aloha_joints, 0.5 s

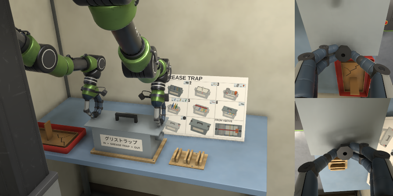R joints -7 38 37 1 -111 2, 600 -157 164, 6 0 -100, 99 9 6, 22, tips 0 -20 144, 12 20 146, -12 20 146. L joints -7 37 38 -1 -112 -2, 601 160 165, 6 -2 -100, -99 14 -7, 22, tips 0 20 144, 12 -20 146, -12 -19 146. Torso joints 831. Base. Camera -538 -538 831, 85 32 -42, 33 -94 -6
[-0.116, 0.646, 0.670, -0.010, -1.946, -0.032, 0.18, 0.000, 0.020, 0.144, 0.012, -0.020, 0.146, -0.012, -0.019, 0.146, -0.121, 0.660, 0.639, 0.015, -1.940, 0.032, 0.18, 0.000, -0.020, 0.144, 0.012, 0.020, 0.146, -0.012, 0.020, 0.146, 0.831, 0.000, 0.000, 0.000]

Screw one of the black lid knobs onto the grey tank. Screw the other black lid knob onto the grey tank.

[-0.222, 0.477, 0.957, -0.606, -1.667, -1.197, 0.06, 0.000, -0.004, 0.134, 0.012, -0.004, 0.140, -0.012, -0.002, 0.139, -0.018, 0.476, 0.952, 0.602, -1.660, 1.199, 0.06, 0.000, 0.000, 0.136, 0.012, 0.004, 0.140, -0.012, 0.003, 0.140, 0.831, 0.000, 0.000, 0.000]
